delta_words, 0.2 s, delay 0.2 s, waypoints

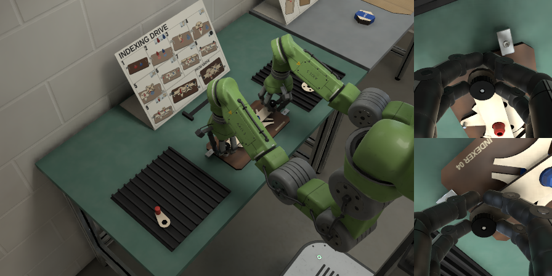R 235 1059 1008, 0 100 1, -98 0 -21, 2, tips 19 -10 144, 18 8 145, -18 22 146, -18 -20 147. L 43 1061 822, 0 100 1, -50 0 87, 0, tips 19 6 146, 18 -7 146, -18 -22 146, -18 21 147. Base. Camera 1114, 0 78 63, 100 0 0

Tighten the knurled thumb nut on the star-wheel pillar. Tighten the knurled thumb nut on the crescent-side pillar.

R down 1 tipaway 0 close 2t500520490i500473483m500467484r500535483 L left 1 down 1 away 2 cw 7t500498498i500505498m500503499r500493498 B500500500
